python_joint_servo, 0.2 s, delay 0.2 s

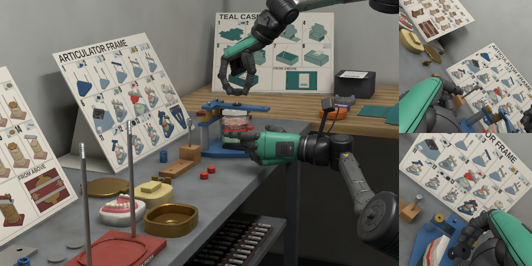R joints 123 38 -108 97 73 -67 66, 607 -114 158, 0 -2 -100, 100 -3 0, 22, tips 16 28 124, 24 64 125, 6 65 125, -10 43 56, -22 42 51. L joints 33 24 -63 111 -55 -66 170, 546 -17 83, 79 -62 0, -62 -79 -1, 69, tips 15 10 124, 15 -104 124, 6 -43 74, -10 -40 66, -22 -39 60. Torso joints 198. Base. Camera 94 1347 479, 37 -89 -27, -92 -38 -1
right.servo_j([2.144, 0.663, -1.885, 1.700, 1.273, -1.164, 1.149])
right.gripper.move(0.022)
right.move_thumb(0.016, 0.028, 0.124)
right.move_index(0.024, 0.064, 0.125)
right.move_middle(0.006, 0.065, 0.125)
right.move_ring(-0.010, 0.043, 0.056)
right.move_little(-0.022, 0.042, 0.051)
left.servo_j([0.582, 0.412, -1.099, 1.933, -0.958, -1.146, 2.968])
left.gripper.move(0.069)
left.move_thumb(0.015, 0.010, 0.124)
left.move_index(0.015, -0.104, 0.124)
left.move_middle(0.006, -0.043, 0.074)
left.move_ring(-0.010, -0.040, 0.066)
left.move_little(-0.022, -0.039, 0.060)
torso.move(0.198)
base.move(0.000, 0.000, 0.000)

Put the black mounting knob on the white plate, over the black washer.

right.servo_j([2.144, 0.661, -1.886, 1.699, 1.273, -1.164, 1.150])
right.gripper.move(0.007)
right.move_thumb(0.016, 0.038, 0.121)
right.move_index(0.023, 0.059, 0.124)
right.move_middle(0.006, 0.059, 0.124)
right.move_ring(-0.011, 0.043, 0.056)
right.move_little(-0.022, 0.042, 0.050)
left.servo_j([0.521, 0.252, -1.049, 1.846, -1.040, -1.104, 2.902])
left.move_index(0.015, -0.104, 0.125)
left.move_middle(0.007, -0.044, 0.074)
left.move_little(-0.021, -0.039, 0.060)
